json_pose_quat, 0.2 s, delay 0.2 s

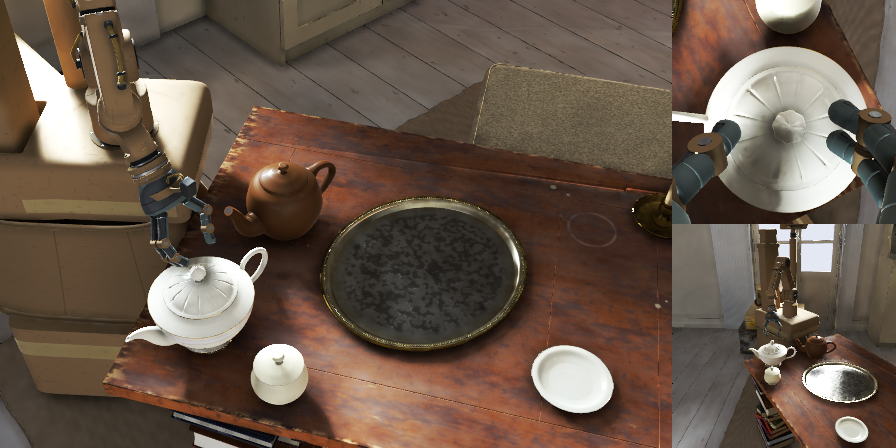R 231 -282 621, 44 -35 -83, -58 -82 4, 47, tips 0 -31 122, 10 30 123, -10 30 123. Camera 482 -1122 1543, -3 70 -71, 100 6 1
{"arm": {"position": [0.231, -0.282, 0.621], "rotation": [0.106, 0.913, -0.283, 0.273], "gripper": 0.047, "thumb": [0.000, -0.031, 0.122], "index": [0.010, 0.030, 0.123], "middle": [-0.010, 0.030, 0.123]}}

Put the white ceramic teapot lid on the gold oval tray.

{"arm": {"position": [0.233, -0.283, 0.604], "rotation": [0.132, 0.899, -0.302, 0.289], "gripper": 0.039, "thumb": [0.000, -0.027, 0.122], "index": [0.010, 0.026, 0.123], "middle": [-0.010, 0.026, 0.123]}}
